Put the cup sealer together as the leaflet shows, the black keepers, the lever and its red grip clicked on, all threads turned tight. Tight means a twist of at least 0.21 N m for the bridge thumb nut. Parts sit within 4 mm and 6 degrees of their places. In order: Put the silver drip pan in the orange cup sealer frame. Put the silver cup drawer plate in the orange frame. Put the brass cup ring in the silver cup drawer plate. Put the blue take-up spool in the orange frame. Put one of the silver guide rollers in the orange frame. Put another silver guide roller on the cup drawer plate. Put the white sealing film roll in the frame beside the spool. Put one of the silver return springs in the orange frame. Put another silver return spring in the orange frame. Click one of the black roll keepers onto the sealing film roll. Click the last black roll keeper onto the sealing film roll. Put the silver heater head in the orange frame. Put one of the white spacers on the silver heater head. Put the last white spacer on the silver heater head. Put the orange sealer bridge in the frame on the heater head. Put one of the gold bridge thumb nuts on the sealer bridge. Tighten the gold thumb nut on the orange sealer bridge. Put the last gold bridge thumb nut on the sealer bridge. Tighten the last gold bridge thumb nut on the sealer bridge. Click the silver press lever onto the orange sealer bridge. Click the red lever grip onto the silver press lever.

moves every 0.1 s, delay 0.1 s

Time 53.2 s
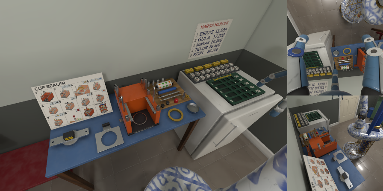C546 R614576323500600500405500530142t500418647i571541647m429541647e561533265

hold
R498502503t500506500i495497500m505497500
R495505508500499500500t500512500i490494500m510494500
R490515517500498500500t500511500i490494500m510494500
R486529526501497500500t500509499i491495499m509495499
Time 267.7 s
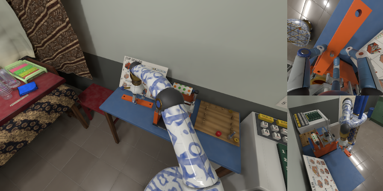C546 R490656396500600500537500593033t500468647i515515644m484514644e523581323

R535462484496504501500
R540467485496504502500
R543471486496504502500
R545473487496503501500
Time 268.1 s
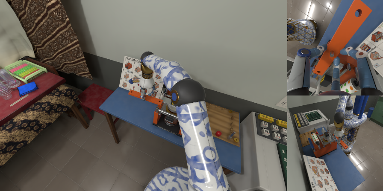C546 R505640389497600496541505591033t500468647i515515644m484514644e532566317

R546476489497502500500
R548478491498501500500i494487495m506488496
R549480493
R549481496
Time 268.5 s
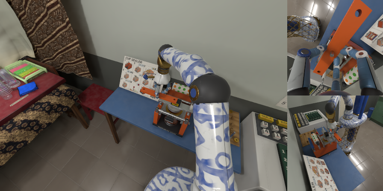C546 R525630385496600493544508590033t500468647i515515644m484514644e543557311

R549484499
R548487501
R540493503
R529500504
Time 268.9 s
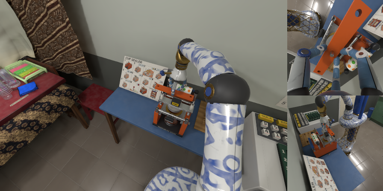C546 R544625385496600493544508590033t500468647i515514644m484514644e551555308

R516508502i495486495m505487495
R505512501
R501508500
hold
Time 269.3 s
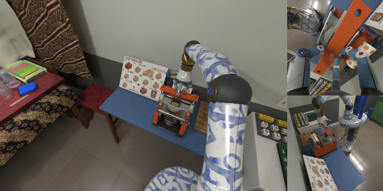C546 R552628386496600492544509590033t500468648i515514644m484514644e554556310

R500499499
Ri491490495m508490495
hold
hold
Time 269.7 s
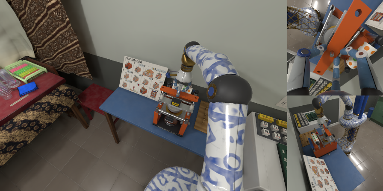C546 R552629386496600492544509590033t500468647i515515644m485514644e555556310

hold
R499502499501501500500
R499505498i493488495
R499503498
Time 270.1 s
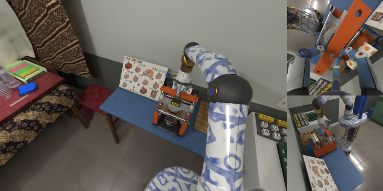C546 R552630386496600493544508589033t500468647i514515644m485514644e554556309

R500500499500501500500
hold
hold
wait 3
R500499499500499500500
